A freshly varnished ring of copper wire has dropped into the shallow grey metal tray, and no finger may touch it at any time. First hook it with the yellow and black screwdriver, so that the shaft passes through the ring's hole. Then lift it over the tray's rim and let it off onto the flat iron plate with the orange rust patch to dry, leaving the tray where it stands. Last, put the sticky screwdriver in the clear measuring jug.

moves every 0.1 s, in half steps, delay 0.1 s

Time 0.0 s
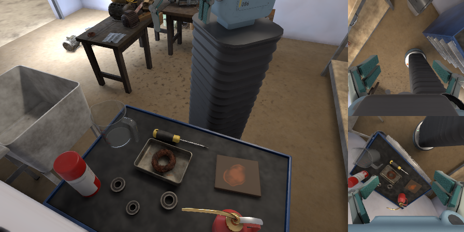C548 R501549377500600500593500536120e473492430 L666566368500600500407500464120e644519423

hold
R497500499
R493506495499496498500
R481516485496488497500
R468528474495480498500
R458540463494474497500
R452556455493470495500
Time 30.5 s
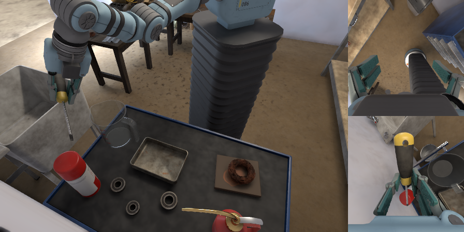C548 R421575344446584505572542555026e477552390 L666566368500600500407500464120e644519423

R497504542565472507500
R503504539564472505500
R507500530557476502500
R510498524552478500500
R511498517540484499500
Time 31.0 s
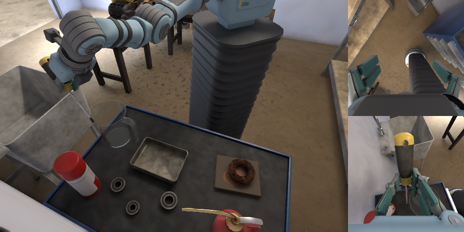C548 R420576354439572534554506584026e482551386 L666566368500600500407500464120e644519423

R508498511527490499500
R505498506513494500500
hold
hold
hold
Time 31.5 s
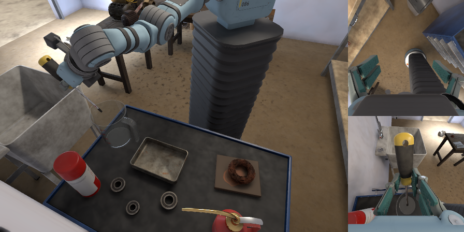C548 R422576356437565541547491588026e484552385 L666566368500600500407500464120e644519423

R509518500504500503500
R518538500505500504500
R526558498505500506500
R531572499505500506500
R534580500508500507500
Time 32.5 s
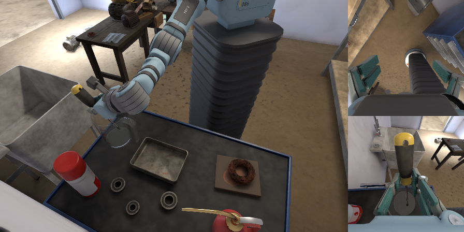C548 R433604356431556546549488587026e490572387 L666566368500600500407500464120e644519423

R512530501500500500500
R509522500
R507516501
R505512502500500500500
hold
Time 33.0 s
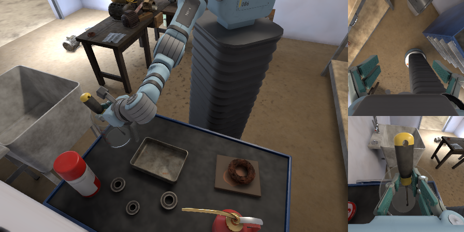C548 R436610356431555546549488587026e492574387 L666566368500600500407500464120e644519423

hold
hold
hold
R500500500500500500516
hold
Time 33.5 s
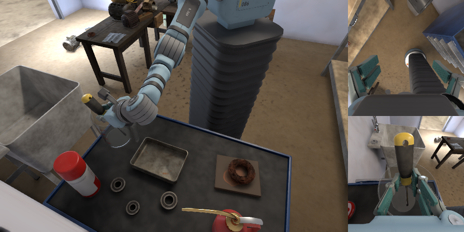C548 R436611356431555546549488587029e492573387 L666566368500600500407500464120e644519423

hold
hold
R503498501
R509490495
R520482487
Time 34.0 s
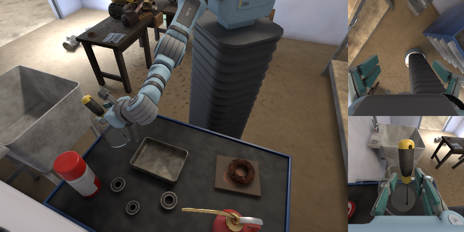C548 R436610356431555546549488587043e492573387 L666566368500600500407500464120e644519423

R534468478
R543456475
R545452474
R543452475
R535460481
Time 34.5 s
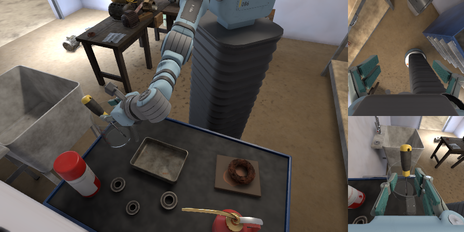C548 R447600349431556546548488587043e499566381 L666566368500600500407500464120e644519423

R523472488
R511486494
hold
hold
hold
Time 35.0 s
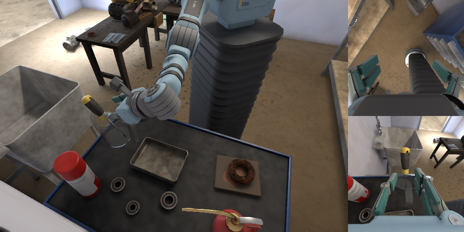C548 R450596347431555546549488587043e502562380 L666566368500600500407500464120e644519423

hold
hold
hold
hold
hold
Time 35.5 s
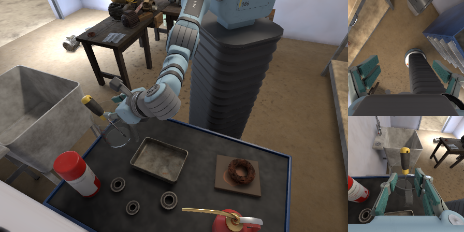C548 R450596347431555546549488587043e502562380 L666566368500600500407500464120e644519423

hold
hold
hold
hold
hold
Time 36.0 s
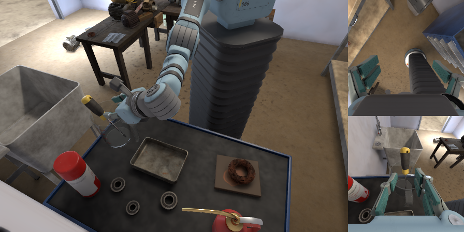C548 R450596347431555546549488587043e502562380 L666566368500600500407500464120e644519423

done
